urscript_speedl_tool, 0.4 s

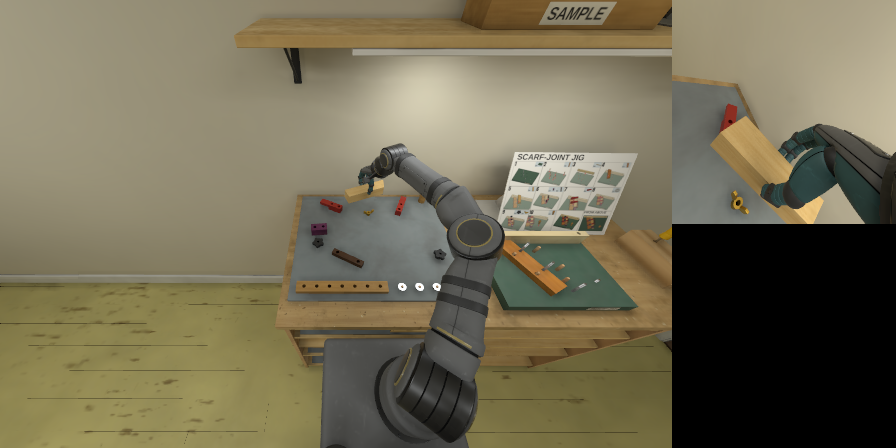R 111 533 647, 1 100 1, -38 0 92, 35, tips 13 16 104, 20 63 105, 6 63 105. Base. Head 0 49. Camera 1543, 0 75 66, 100 0 0

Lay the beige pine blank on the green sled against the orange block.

speedl(in_tool([0.048, -0.041, -0.002, -0.02, 0.01, -0.71]), a=5)
rq_move(190)
set_thumb([0.000, 0.000, 0.000])
set_index([0.000, 0.000, 0.000])
set_middle([0.000, 0.000, 0.000])
set_base([0.000, 0.000, 0.000])
set_head([0.00, 0.00])
